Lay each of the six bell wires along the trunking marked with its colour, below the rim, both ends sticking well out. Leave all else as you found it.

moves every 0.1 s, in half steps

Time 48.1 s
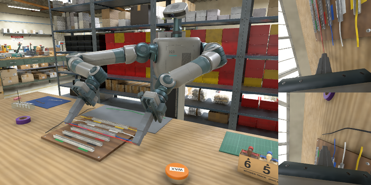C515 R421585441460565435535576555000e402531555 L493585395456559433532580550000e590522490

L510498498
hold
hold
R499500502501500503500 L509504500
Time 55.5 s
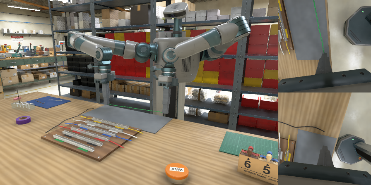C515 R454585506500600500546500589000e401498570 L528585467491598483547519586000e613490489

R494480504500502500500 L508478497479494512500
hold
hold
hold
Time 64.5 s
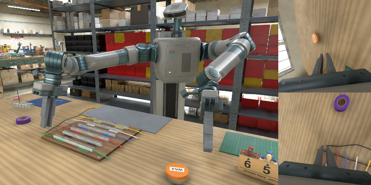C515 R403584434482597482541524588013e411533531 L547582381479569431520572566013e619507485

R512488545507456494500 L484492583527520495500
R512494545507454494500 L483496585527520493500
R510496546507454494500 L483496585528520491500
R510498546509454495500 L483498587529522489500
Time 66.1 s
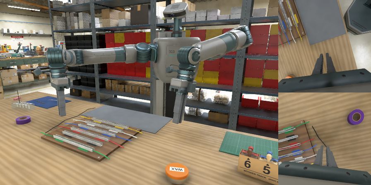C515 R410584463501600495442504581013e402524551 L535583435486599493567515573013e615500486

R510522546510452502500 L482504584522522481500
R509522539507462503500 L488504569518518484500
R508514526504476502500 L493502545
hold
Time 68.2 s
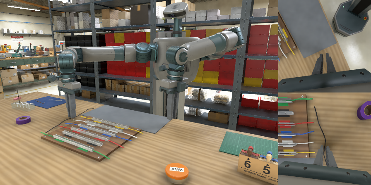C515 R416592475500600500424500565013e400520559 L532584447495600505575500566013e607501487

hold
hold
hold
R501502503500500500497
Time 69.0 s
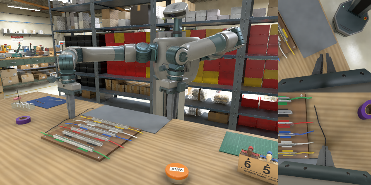C515 R416593475500600500424500565002e400520559 L532584447495600505575500566013e607501487

hold
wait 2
R511484509500506500497
R522468519500516500500
R534460527500528500500
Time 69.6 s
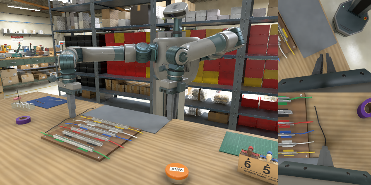C515 R416592475500600500425500566000e400520559 L532584447495600505575500566013e607501487

R543466531500538500500
R549478531500544500500
R552486530500548500500
R553490529500550500500
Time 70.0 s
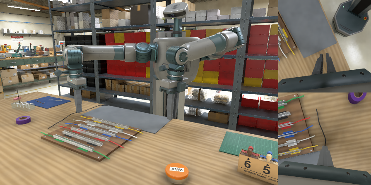C515 R423587480500600500441500581000e400518562 L532584447495600505575500566013e607501487

R556492528500552500500
R556492526500552500500
R559494525500550500500
R561496521501550498500
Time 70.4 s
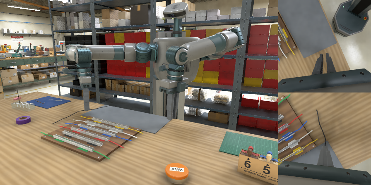C515 R433586484499600500470500596000e400517563 L532584447495600505575500566013e607501487

R565498516501550498500
R567498513501550498500
R570500510500550500500
R571500508498550499500
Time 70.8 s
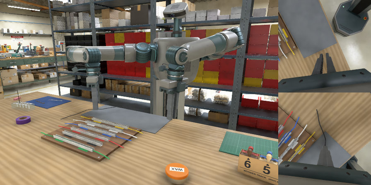C515 R443586486500600500495500600000e400519559 L532584447495600505575500566013e607501487

R574500507498552499500
R575500508500552500500
R579502505500552500500
R583504505500550500500
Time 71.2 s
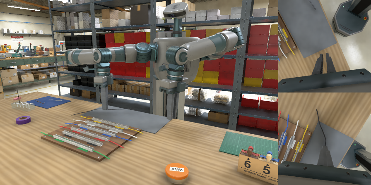C515 R456587488499600500529500596000e402525552 L532584447495600505575500566013e607501487

R589504503501550498500
R591504504501550498500
R593506503501550498500e532544425
R593506503500550500500
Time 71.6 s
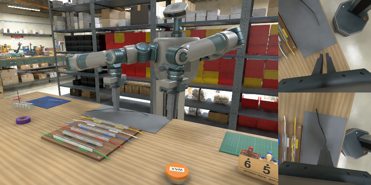C515 R471588488500600500555500584000e406532541 L532584447495600505575500566013e607501487

R591508504500548500500
R573514503500538500500
R549520503500526500500
R525516503500514500500
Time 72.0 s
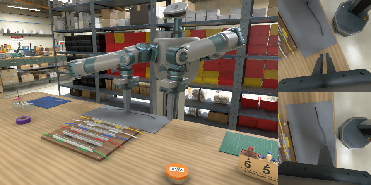C515 R483590488500600500573500569000e412538530 L532584447495600505575500566013e607501487

hold
hold
hold
R502498501498500499513
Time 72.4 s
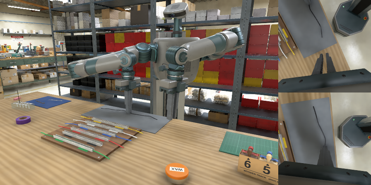C515 R484591488500600501575500567000e413539529 L532584447495600505575500566013e607501487

hold
hold
hold
R501494503
R490472508500496500500 L500498504
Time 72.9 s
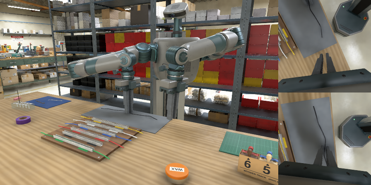C515 R484591488500600500575500567013e412539529 L532584447495600505575500566013e607501487

R475450517500492500500 L497500507
R442450531500482500500 L488502517498500499500
R410466547500474500500 L479504528495502496500
R386484558500468500500 L471506535
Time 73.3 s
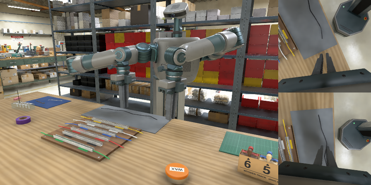C515 R477585491500600500569500573013e407532538 L530585449496600505576500565013e606501487

R373494565502464501500 L470506537494502495500
R370496564499462502500 L470508537495500496500
R373500561499462502500 L474508537495500496500
R379510557500464500500 L475508535
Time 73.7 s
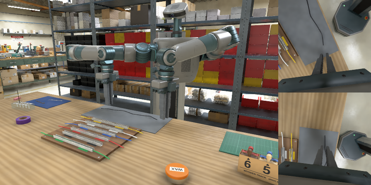C515 R455584502500600500552500585013e399515566 L525586455499600502576500565013e602500488

R393520552500468500500e503416614 L477506531496500498500
R424518536500478500500e505452571 L484504521496500498500
hold
hold
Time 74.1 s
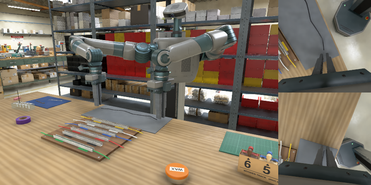C515 R441587508501600500539500592013e400504581 L522587458500600500576500565013e599499489

hold
hold
hold
hold
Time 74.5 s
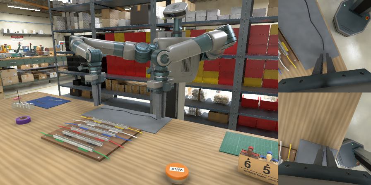C515 R441588508500600500539500592013e400504581 L521588458500600500576500565013e599499489

R522504495499502502500 L486502520500502500500
R541508488499504502500 L475506535500504500500
R543516487500504500500 L472514538
R528518491500504500500 L482516525
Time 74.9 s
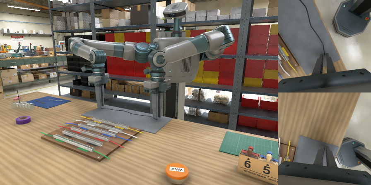C515 R446589507500600500540500592013e399507577 L518589463500600500577500564013e596499490

R514518498 L494518513
R506516501 L499516508
R504510502
L501504503
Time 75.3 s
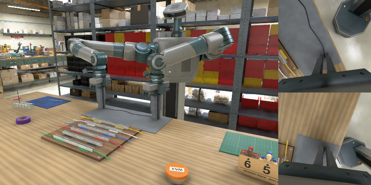C515 R447592506500600500541500591013e399508575 L517592464500600500577500564013e595501490

hold
R502502501500500500497 L502500501500500500497
R502502501500500500496 L502500501500500500496
hold
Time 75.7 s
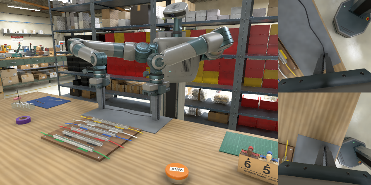C515 R447592506500600500541500591008e399508575 L517592464500600500577500564008e595501490

R502502501500500500497 L502500501500500500497
hold
hold
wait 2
R501494503497504501497 L502492501497488503497
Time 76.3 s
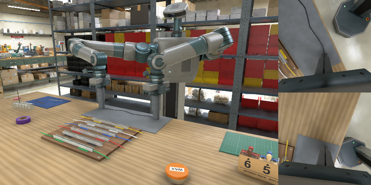C515 R447592506500600500541500591000e399508575 L517592464500600500577500564000e595501490

R501484503495508502500 L502482501493476506500e512474503
R498474504495512502500 L504474500489466510500e521460503
R498468505495512502500 L506468501488464512500
R498468505497512501500 L509468500484468515500
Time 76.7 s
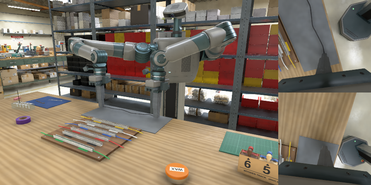C515 R446588507499600497547503588000e399507577 L518588463495600494564508576000e599496490

R498470505500510500500 L507470499480472515500
R496472505504508500500 L508472497476476518500
R495472506505506498500 L508474497475480517500
R495480506505504498500 L509482500481486513500
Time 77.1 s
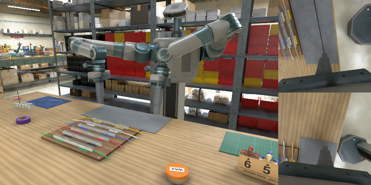C515 R446584507500600499551501586000e399506578 L518584463487597480552524582000e604487491

L509488500
hold
hold
hold
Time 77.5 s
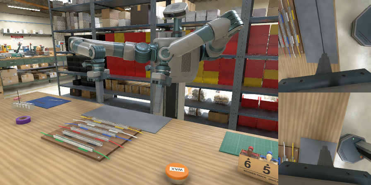C515 R446583507501600500551500586000e399506578 L518583463485596477549528583000e605484492

hold
R508496458495500506500 L521498455487498505500
R518496412490498508500 L534498412474496513500
R528496372486496511500 L546498376466496517500e547498493
R532496358485496513500 L551498365462494520500e550504492
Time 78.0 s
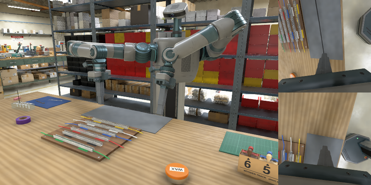C515 R448583496498600495550505586000e399513567 L521583453479592467546539580000e610484491

R531494356483494514500 L551496365460494519500
R532492358481496513500 L550494367459494518500
R532492358482496511500 L550494367459494518500
R532494358483496512500e549566377 L548494366461494517500
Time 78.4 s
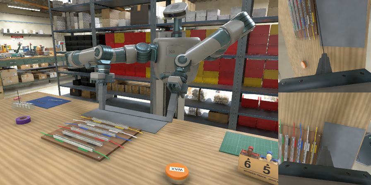C515 R453582471493599485547516587000e404529545 L527582431470580448538560570000e619487489

R532496357486494511500 L549496364467492516500
R532496358487494509500 L549498364473492512500e527560484
R532496358 L548498366481492507500e507554485
R531496360494496504500 L547498368487494505500e492542490
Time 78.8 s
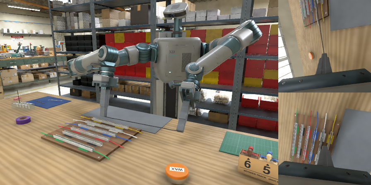C515 R458582450490597479544523587000e414537526 L533582412466569436531572562000e625496487

R531500360497496503500 L546498369490494502500e483552488
R531500360498494504500 L546500369494494499500e481566489
R533500361498494504500 L546502369496492498500e469576490
R532500363 L546502371e457582493
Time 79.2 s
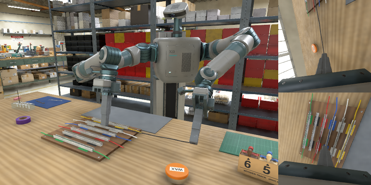C515 R464582424490597478541524588000e427540508 L540583388467566433528575560000e622504485

R530500371497496503500 L542504379496494500500
R526504384497496503500 L538508392496494500500
R522510409497496503500 L532520416496494500500
R517516433 L525530441496496500513
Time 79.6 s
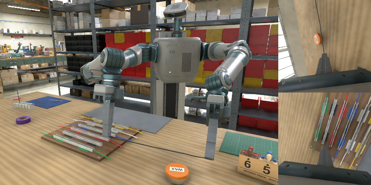C515 R468583406490597478539524589000e442539495 L545584371469566432527575560000e614518485

R510514463 L517526468
R506506483 L509514489496498500500
hold
R502496501498500504500 L504496506
